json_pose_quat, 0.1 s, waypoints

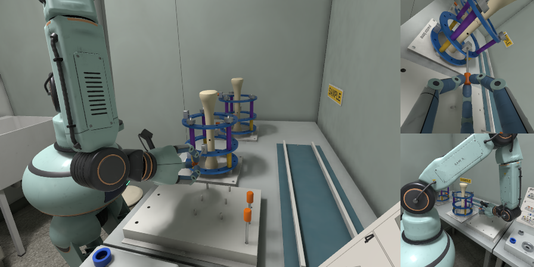R 380 -53 85, 36 85 -38, 92 -25 31, 9, tips 0 -12 146, 11 6 145, -10 6 145. Base. Camera 560 -535 349, -29 90 -33, 96 29 -6
{"arm": {"position": [0.380, -0.053, 0.085], "rotation": [0.224, -0.602, -0.570, -0.511], "gripper": 0.009, "thumb": [0.000, -0.012, 0.146], "index": [0.011, 0.006, 0.145], "middle": [-0.010, 0.006, 0.145]}, "base": [0.000, 0.000, 0.000]}

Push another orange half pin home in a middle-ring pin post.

{"arm": {"position": [0.380, -0.045, 0.085], "gripper": 0.000, "thumb": [0.000, 0.002, 0.138], "index": [-0.004, -0.004, 0.135], "middle": [0.007, -0.004, 0.134]}}
